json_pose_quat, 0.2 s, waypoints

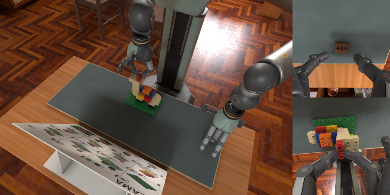R 483 9 186, 0 0 -100, -1 -100 0, 8, tips 0 -14 144, 23 78 145, 0 12 146, -23 80 145. L 517 367 64, 1 -1 -100, -100 8 -1, 46, tips 0 32 145, 23 -101 130, 0 -31 147, -23 -102 129. Base. Camera 922 233 688, -55 -23 -80, -45 89 5
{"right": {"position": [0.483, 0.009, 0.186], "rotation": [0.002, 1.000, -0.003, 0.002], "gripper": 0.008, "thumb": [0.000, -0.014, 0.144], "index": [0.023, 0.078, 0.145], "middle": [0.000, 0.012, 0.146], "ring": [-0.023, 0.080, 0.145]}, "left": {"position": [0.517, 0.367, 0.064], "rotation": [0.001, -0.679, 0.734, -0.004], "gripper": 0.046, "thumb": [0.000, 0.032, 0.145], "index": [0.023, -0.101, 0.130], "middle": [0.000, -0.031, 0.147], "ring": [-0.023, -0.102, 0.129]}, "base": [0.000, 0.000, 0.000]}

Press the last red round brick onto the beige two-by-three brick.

{"right": {"position": [0.483, 0.009, 0.178], "rotation": [-0.003, 1.000, -0.008, 0.002], "gripper": 0.000, "thumb": [0.000, 0.007, 0.134], "middle": [0.000, -0.021, 0.127]}, "left": {"position": [0.517, 0.366, 0.064], "rotation": [0.003, -0.677, 0.736, -0.002], "thumb": [0.000, 0.033, 0.145], "index": [0.023, -0.103, 0.130], "ring": [-0.023, -0.102, 0.130]}, "base": [0.000, -0.001, 0.000]}
